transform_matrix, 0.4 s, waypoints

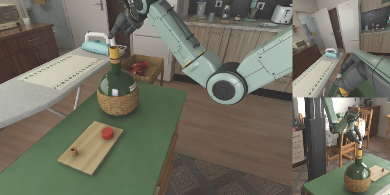R 784 -243 391, 71 8 -70, 11 -99 0, 7, tips 20 36 149, 21 71 151, 8 54 76, -14 51 67. Camera 380 417 588, 30 -77 -56, -93 -36 1
matrix: 0.692 0.111 0.713 0.784 0.076 -0.994 0.081 -0.243 0.718 -0.002 -0.696 0.391; gripper: 0.007; thumb: 0.020 0.036 0.149; index: 0.021 0.071 0.151; middle: 0.008 0.054 0.076; ring: -0.014 0.051 0.067

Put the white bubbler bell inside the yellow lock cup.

matrix: 0.691 0.104 0.715 0.785 0.072 -0.995 0.076 -0.248 0.719 -0.001 -0.695 0.387; gripper: 0.000; thumb: 0.021 0.049 0.146; index: 0.023 0.058 0.147; middle: 0.008 0.053 0.076; ring: -0.014 0.051 0.068
